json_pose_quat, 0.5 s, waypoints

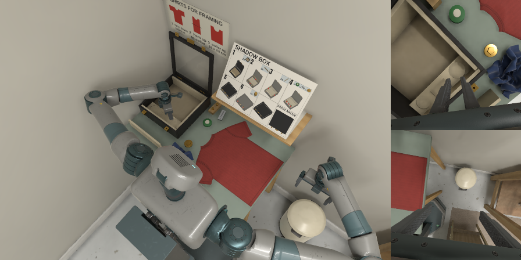R 480 -376 279, 0 0 -100, 1 -100 0, 128. L 460 500 133, 0 0 -100, -60 -80 -1, 26. Base. Camera -76 -301 1565, 33 37 -87, 63 -77 -9
{"right": {"position": [0.480, -0.376, 0.279], "rotation": [0.001, 1.000, 0.006, -0.001], "gripper": 0.128}, "left": {"position": [0.460, 0.500, 0.133], "rotation": [0.002, -0.948, 0.319, -0.001], "gripper": 0.026}, "base": [0.000, 0.000, 0.000]}

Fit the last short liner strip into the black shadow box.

{"left": {"position": [0.357, 0.559, 0.136], "rotation": [0.002, -0.799, 0.601, 0.000]}}
